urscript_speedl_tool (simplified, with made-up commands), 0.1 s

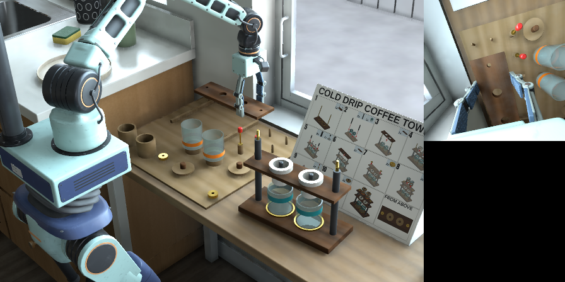R 75 1014 1844, 0 100 1, -71 1 -70, 79. Base. Camera 1881, -2 53 85, 100 4 0

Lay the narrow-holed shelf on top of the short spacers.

speedl(in_tool([0.180, 0.087, -0.138, -0.01, 0.00, -0.10]), a=5)
rq_move(129)
set_base([0.000, 0.000, 0.00])
